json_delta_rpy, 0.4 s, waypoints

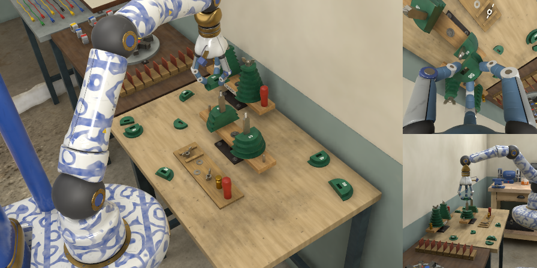R 448 389 218, 0 0 -100, -53 85 0, 37, tips 0 -27 146, 23 13 146, -23 14 146. Base. Camera 242 -750 1040, 10 74 -67, 97 -21 -10

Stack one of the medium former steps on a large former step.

{"arm": {"position": {"x": 4.1, "y": -12.0, "z": -5.4}, "rotation": {"roll": -0.1, "pitch": -0.5, "yaw": -1.6}, "grip": 0.16, "thumb": {"thumb_x": 0.0, "thumb_y": 19.9, "thumb_z": -8.9}, "index": {"index_x": -23.2, "index_y": -13.8, "index_z": -12.2}, "middle": {"middle_x": 21.0, "middle_y": -16.0, "middle_z": -13.0}}, "base": {"forward": 0.1, "left": -0.1, "turn_left": 0.0}}
